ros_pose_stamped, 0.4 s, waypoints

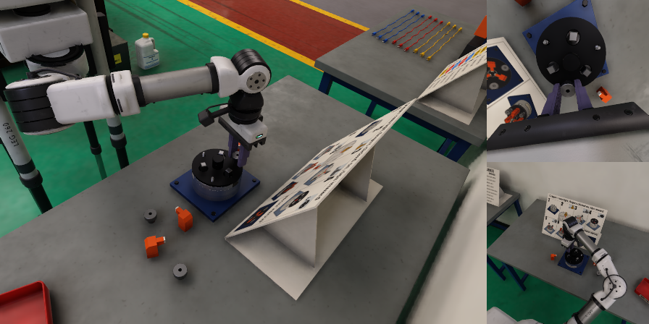R 716 182 940, 0 0 -100, -99 13 0, 26. Base. Camera 1065 -232 1467, -44 55 -71, 70 70 12
pose: {position: {x: 0.7156, y: 0.1824, z: 0.9402}, orientation: {x: -0.660, y: 0.751, z: -0.002, w: 0.000}}
gripper: {position: 0.0259}
base: {forward: 0.0000, left: 0.0000, turn_left: 0.000}

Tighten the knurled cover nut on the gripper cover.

pose: {position: {x: 0.7155, y: 0.1825, z: 0.9402}, orientation: {x: -0.669, y: 0.743, z: -0.002, w: 0.002}}
gripper: {position: 0.0409}
base: {forward: -0.0001, left: 0.0001, turn_left: 0.000}
